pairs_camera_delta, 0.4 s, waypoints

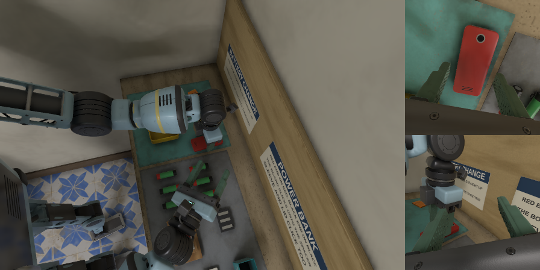R 27 94 655, 45 -79 41, 85 25 -47, 70. L 13 11 835, -6 42 90, 32 87 -38, 62. Base. Camera 797, 7 -42 -90

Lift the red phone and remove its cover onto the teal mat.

R: position x=+0 y=+0 z=+0 | L: position x=+3 y=+6 z=+17 rotation rx=+0.0 ry=+0.1 rz=-0.1 | base forward=+0 left=+0 turn_left=+0.0
